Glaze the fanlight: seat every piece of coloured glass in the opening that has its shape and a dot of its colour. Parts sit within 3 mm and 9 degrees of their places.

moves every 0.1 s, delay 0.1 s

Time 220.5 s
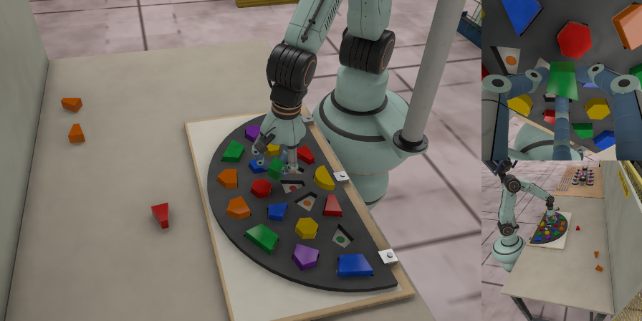C543 R525661415498600499457501590032t500476646i522512646m480512646e562549478

R542502449499503499500
R542502450499503499500
R541503451499502500500
R535504458499502500500
R528504466499502499500
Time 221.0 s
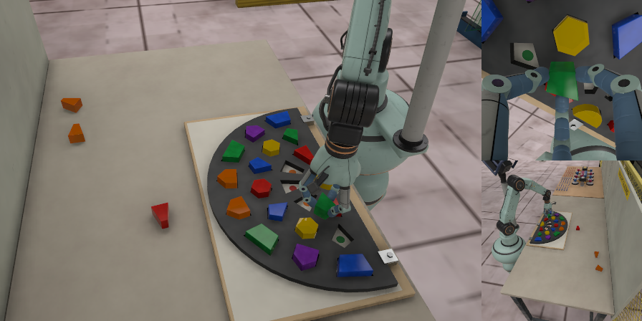C543 R548662389498600498461501592032t500476646i522512646m480512646e567554463

R519504476
R511505486i490493495
R505507494
R501508499
R500505500
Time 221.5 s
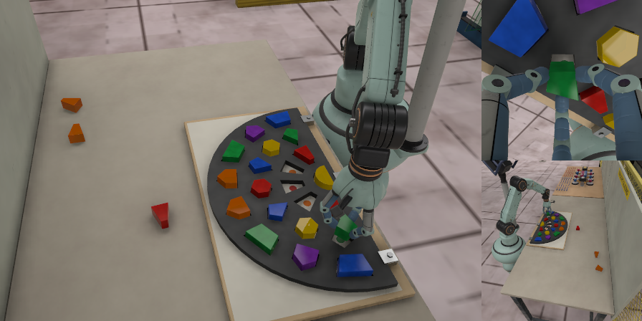C543 R556665380499600498463502593032t500476646i522512646m480512646e569559454

hold
hold
hold
R499502500499502501500
R499504500497503501500
R499505501498502500500
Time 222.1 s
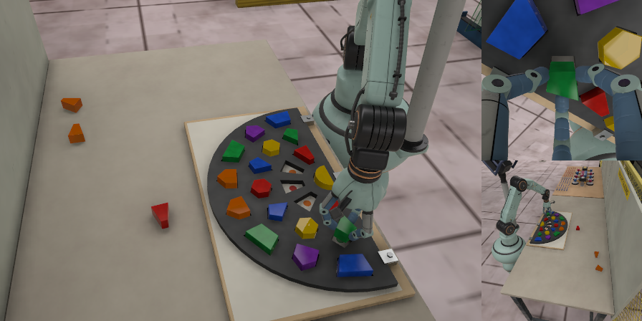C543 R556667380498600497464502593032t500476646i522512646m480512646e569559454

R500505501
R500505500
R500505499
R500507500
R500509500
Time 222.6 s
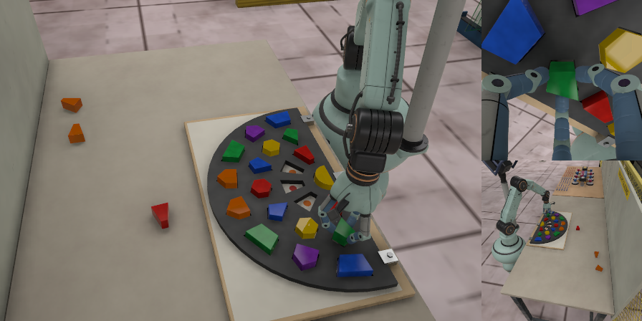C543 R555670380498600495465504594032t500476646i522512646m480512646e569560454

R500507500
hold
hold
Rt500507498i492495497m506496498
Rt500502499i497498499m502499499
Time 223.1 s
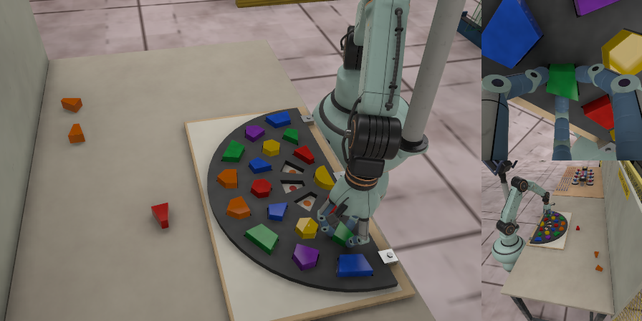C543 R555672380498600495465504594032t500476646i522512646m480512646e569561452

Rt500499500i501501500m499501500
Rt500497500i503502500m497502500
Rt500495500i504502500m496502500
Rt500494500i505504500m493504500
Ri503502500
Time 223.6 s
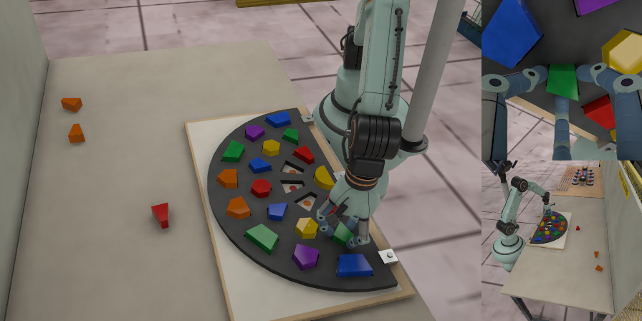C543 R555672380498600495465504594038t500472647i525514646m478513646e569561452

Rm496502500
R500499500
R500495500
R500489500
R500486500
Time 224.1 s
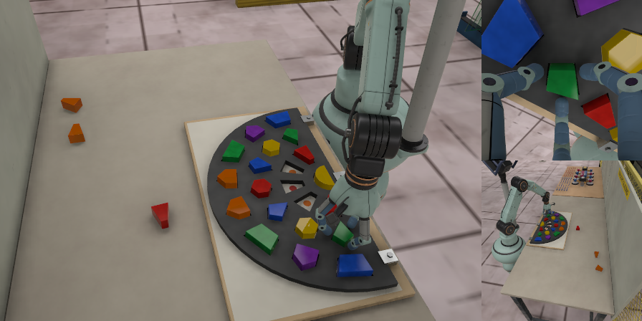C543 R555671380498600495465504594048t500468647i528516646m472516646e569560453

R500485500
R500490500
hold
hold
hold
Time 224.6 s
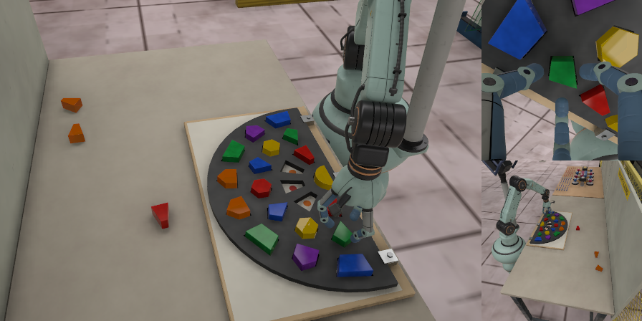C543 R555666380498600495465504594048t500468647i528516646m472516646e569558455

R494498504500500501500t500502500i499500500m501499500
R486496509500500502500t500505499i494497499m506497499
R475495515500500503500t500501500i499500500m501499500
R465495521500499504500t500504499i495497499m505497499
R455495527500498505500t500501500i500500501m501500500
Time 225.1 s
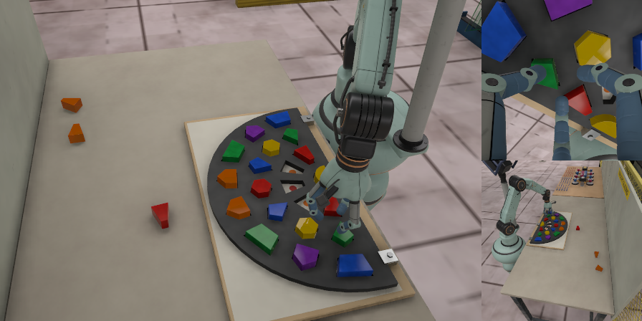C543 R547664384495600495465503594042t500471646i525514646m475514646e568557458

R450496531501499506500t500504499i495497499m505497499
R448496533501499507500t500499501i501501501m498501501
R447496533501498507500m498501501
R448497532501498507500
R447498532501499507500
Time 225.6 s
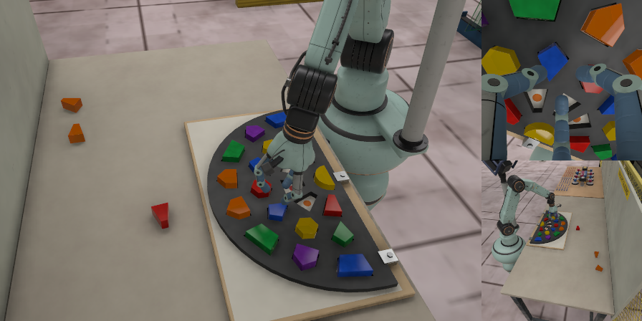C543 R519662401484599495462499592040t500472647i524514646m476514646e561553468

R447498533501499507500
R447498533501498508500i501500500
R447499532501498508500
R447499532501499507500
R448499532501499507500
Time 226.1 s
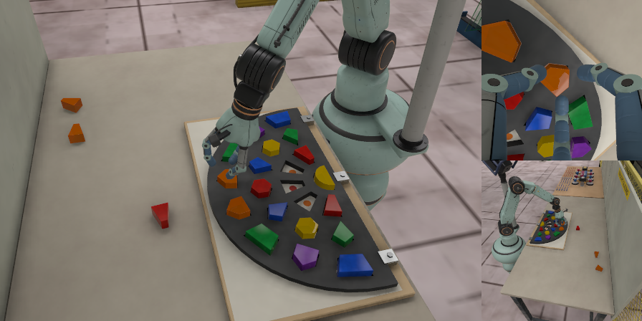C543 R490661419472596496460493591041t500471647i525514647m475514646e555553476

R447499533501498507500
R447500532501498507500
R447500532501499507500
R447500532501499508500
R448500532501499508500
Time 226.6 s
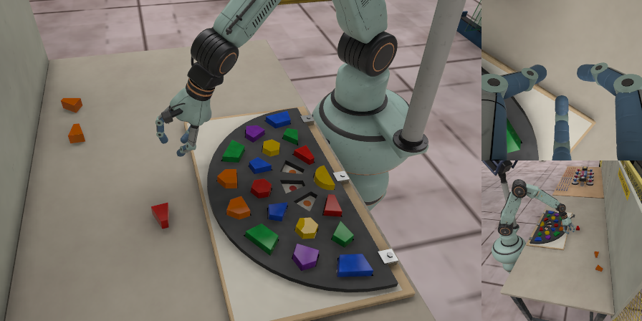C543 R460660437461592496459486590041t500471647i525514647m475514646e545555480

R448501532501499507500
R447501532501499507500
R447501531501499507500
R447501531501498507500
R446502533501498507500
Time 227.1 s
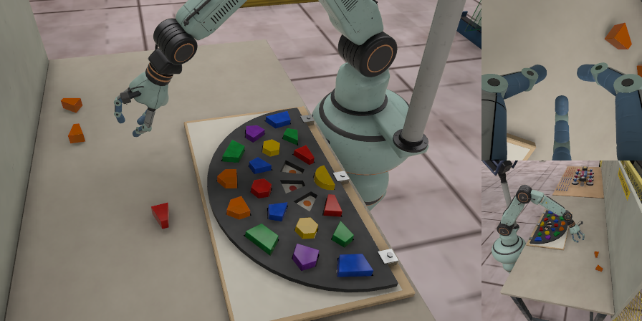C543 R431660455450587497458480589041t500471647i525514647m475514647e533562484

R447502532501499508500
R447503532501499508500
R447502531501499507500
R446503532501499507500
R447504532501499508500
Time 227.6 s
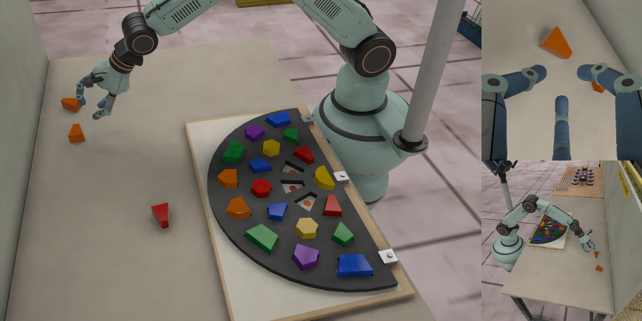C543 R402661472440580497459473587041t500471647i525514647m475514647e518574490

R447504532502499508500
R448505531502499507500
R455506526501499506500
R463506521500499505500
R475505514500499504500
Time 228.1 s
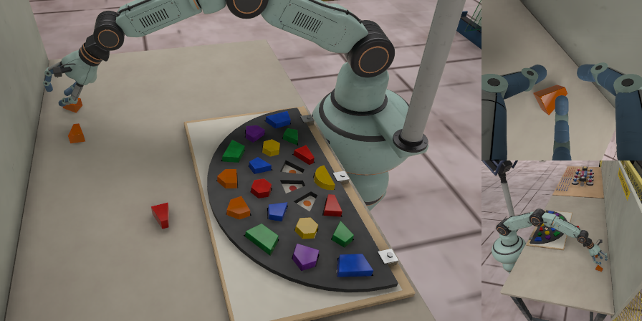C543 R375663489432573498461466586041t500471647i525514647m475514647e503595497

R485505508500500503500
R494502502500500502500
R499501500
hold
hold
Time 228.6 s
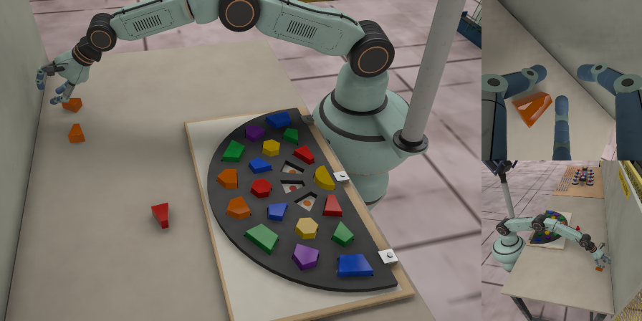C543 R370665492430571497461465585041t500471647i525514647m475514647e499604499

R496507503t500507500i495497500m505497500
R494514506500500501500t500513500i490494500m510494500
R494514509t500512500i490494500m510494500
R494507510t500506500i495498500m505497500
R495507509t500503500i495498500m504497500
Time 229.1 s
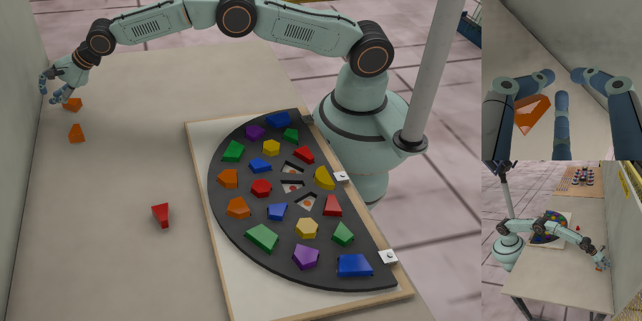C543 R367669495429570497462465585020t500483647i517509647m484509647e497609500

R496508506t500504498i495498498m504497498
R498510504t500501500i497498500m503499500
R499509502m501500500
R499509501
R500507500
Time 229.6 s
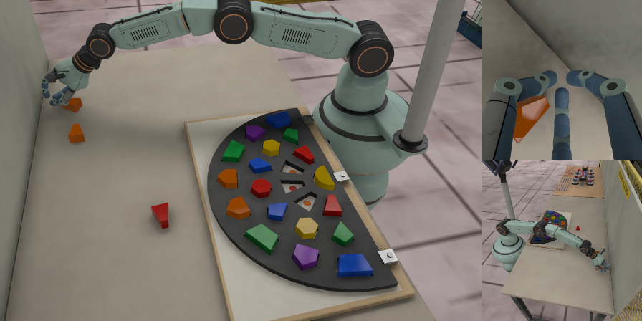C543 R366674497429570497462465585014t500485647i513508647m487508646e496614502

R505504500500500499500
R510500500501500496500
R514499501501500493500
R515499501500500491500
R517499501500500489500
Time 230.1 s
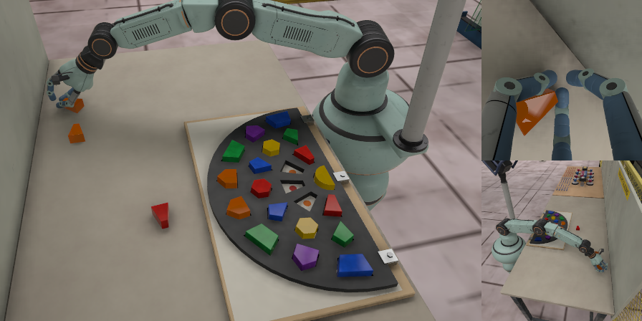C543 R370675498434575498459467585014t500485647i513507647m487508646e496611502

R520500500500500488500
R521499500500500488500
R522499500501500488500
R522500501501500488500
R521500501500500488500
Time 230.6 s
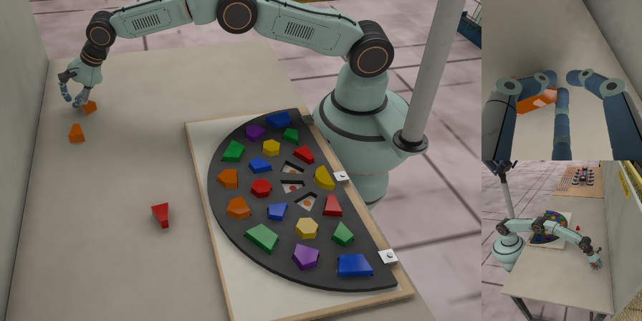C543 R382675498452587498453475585014t500485647i513507647m487508646e497607502

R521500501500500488500
R521500501500500489500
R522500501500500489500
R523500501501500489500
R522501500501500489500
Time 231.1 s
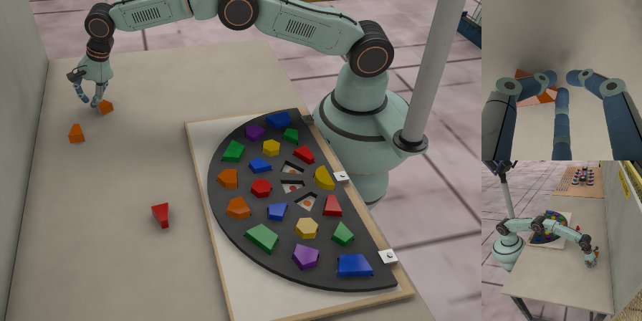C543 R394675499471596499449486585014t500485647i513507647m487508646e498605502

R521501500500500489500
R518501501500500491500
R515500501500500493500
R510500500500500495500
R506499500500500497500
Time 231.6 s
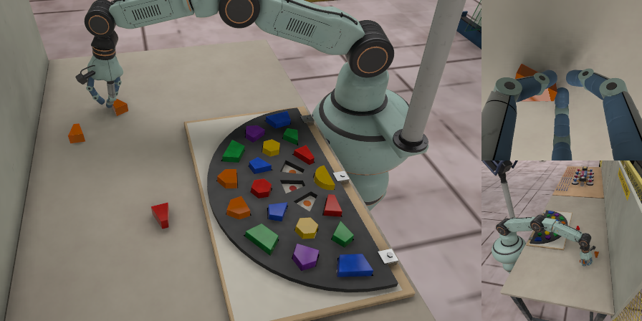C543 R405676499487599499447493585014t500485647i513507647m487508646e499603502

R503494500500500498500
R502486501
R510481505
R519479509500500499500
R522486511500500494500
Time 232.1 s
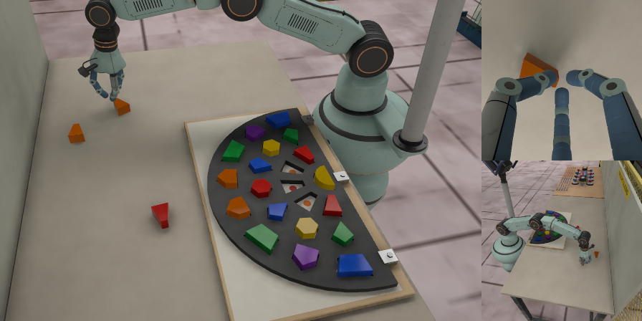C543 R409669501489599499447495585014t500485647i513507647m487508646e500599502

R520495510501500490500
R511500506501500492500
R504500502
hold
hold
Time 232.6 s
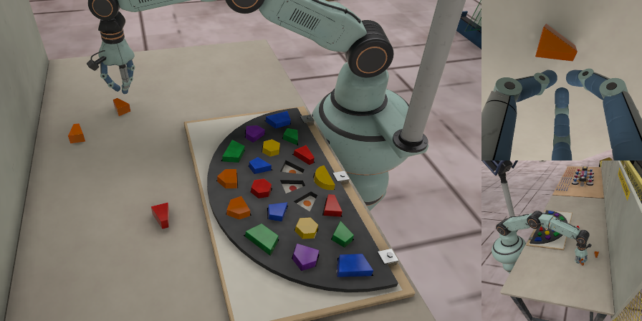C543 R416667504499600500447499585014t500485647i513507647m487508646e502595504

R499502495500498500500t500494500i505503500m495503500
R498504490500495500500t500484500i514508500m486508500
R497506484499492500500
R497508480499491500500
R498508484500493499500
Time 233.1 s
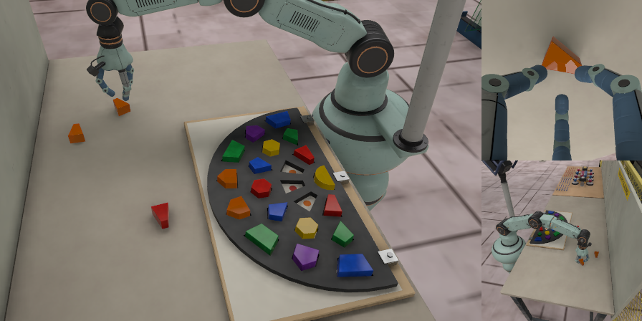C543 R415669499499600500439500580041t500471647i524514647m476514646e502596502

R499506490500495499500
hold
R500500499
R500500500
hold
R500501500t500506500i495497500m504497500
R500505500500500501500
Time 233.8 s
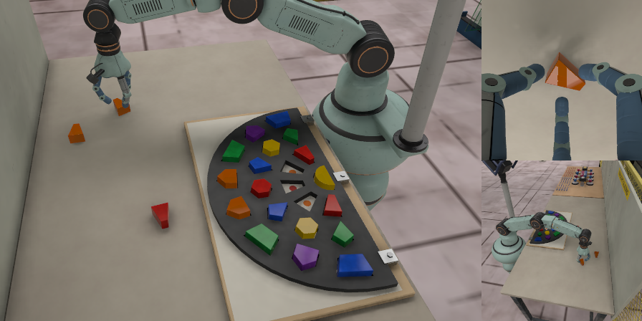C543 R415671495500600500435501576046t500469647i527515647m473516647e500599500

R500510500t500506500i495497500
R500510500t500506500i495497500m504498500
R500508500t500506500i495497500m504498500
R500505500t500506500i495497500m504498500
Rt500500499i499500500m504498500
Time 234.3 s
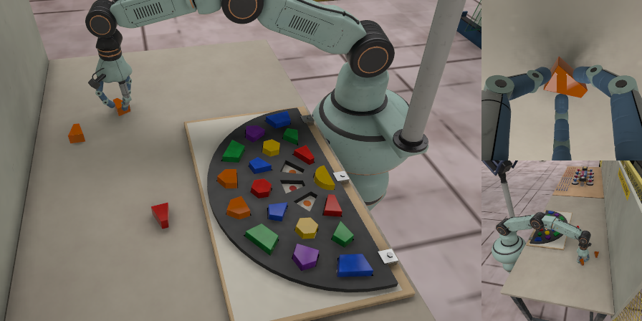C543 R415675495499600499435500576030t500478647i520512647m478512647e500599500

Rt500503499i497498499m502499499
Rt500506497i492495496m506496497
Rt500510496i488493494m510494495
Rt500510496i488492494m511494495
R500499501
R500496501
R499490500t500508497i490494495m509495496
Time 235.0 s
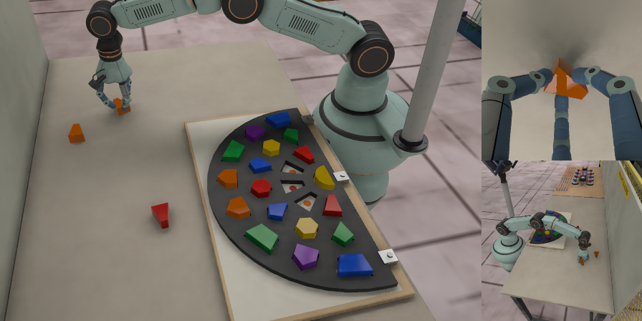C543 R415675495499600499435500576027t500480646i518511646m480511646e500599500

R499484500t500506498i492495497m507496498
R500482500m507496497
R500483500t500507498m508496497
R500490500t500508497i490493495m509495496
R500497500t500509496i489493494m510495495
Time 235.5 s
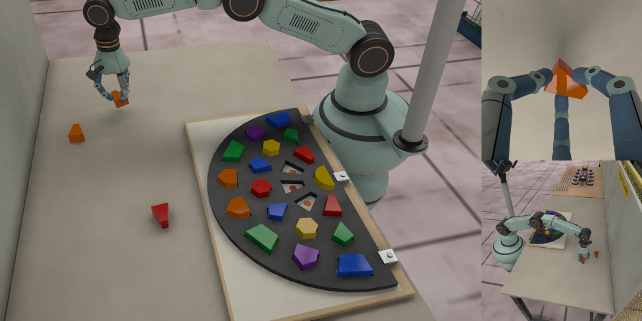C543 R415668495499600499435500576027t500480647i519511647m480511646e501598500

Ri488492494m511494495
Rt500509496
R501499499
R505498497501496500500
R510496494501491500500
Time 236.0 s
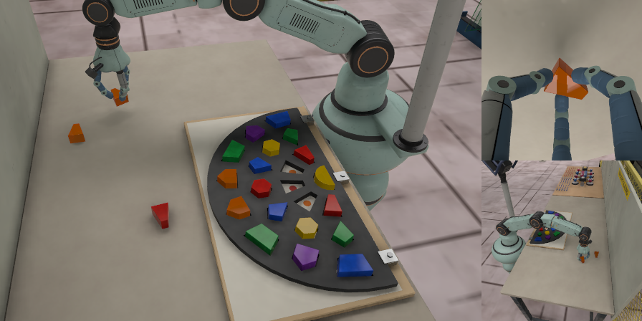C543 R415667495499600500434500575026t500480646i518511646m480511646e501598500

R519494490500483500500
R528494485500476500500
R535494481500470500500
R539494478501465500500
R541494477501463499500
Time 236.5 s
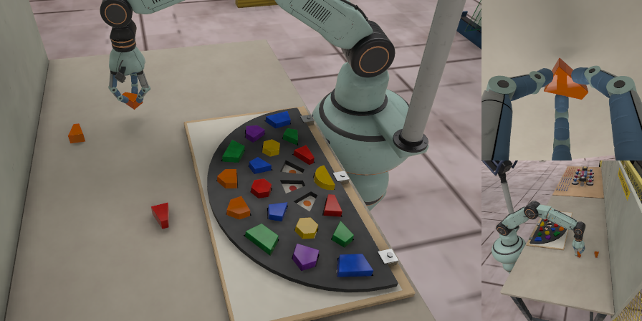C543 R429664487499600500409499541026t500480646i518511646m480511646e511581497

R542496477500463499500
R541497478500464499500
R541496478500464499500
R541496477500463499500
R541497477501463499500
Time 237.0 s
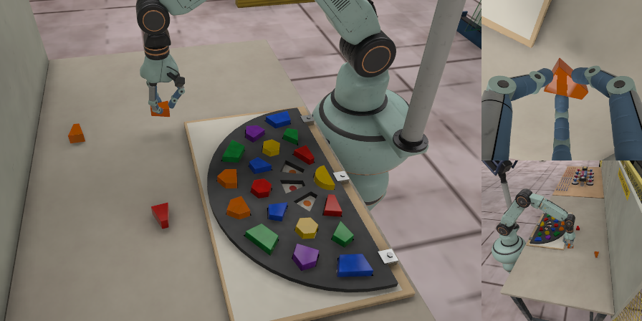C543 R452662475499600501404499472026t500480646i518511646m480511646e527564492

R541498477501463499500
R541498478500464499500
R541498478500464498500
R541498477501463498500
R541499477500463499500
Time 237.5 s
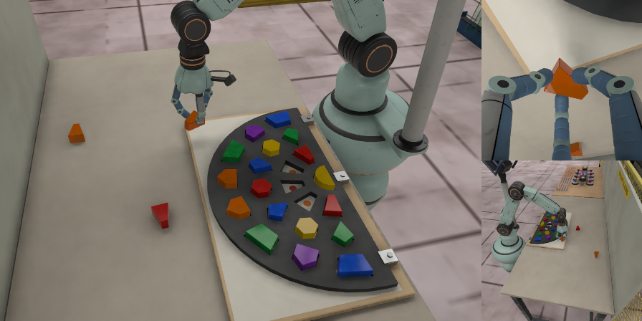C543 R475661463499600502445501417026t500480646i518511646m480511646e542555490

R542499477500463499500
R542499477500463499500
R541500478500464498500
R540500478500464498500
R540500477500463499500
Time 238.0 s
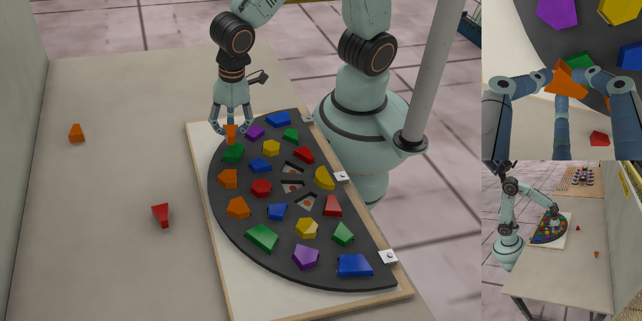C543 R498661450499600502512502401026t500480646i518511646m481511646e555549489

R541501477500464499500
R542502478501464498500
R542502478500463498500
R540502478500464498500
R535503480500469499500
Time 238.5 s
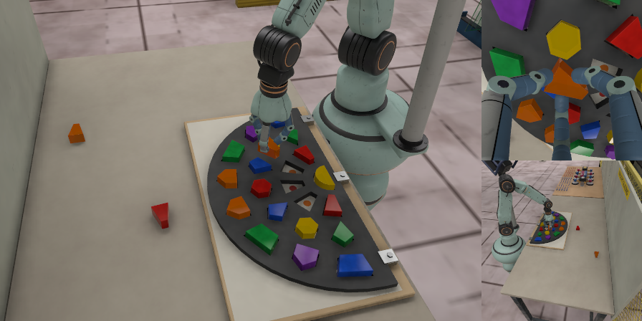C543 R520662438499600503574502432026t500480646i518511646m481511646e564546488

R528504484500475499500
R519503490500483499500
R511504494500490499500t500507497i490493496m509495496
R505507497499496499500t500506498i492494497m507496497
R501508499499499499500
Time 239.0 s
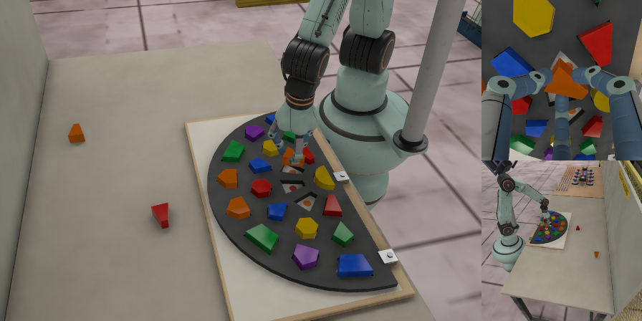C543 R532664432499600503593502462027t500480647i519511647m480511646e567546486

R500505500
Ri491495496
hold
hold
R499502500501500500500
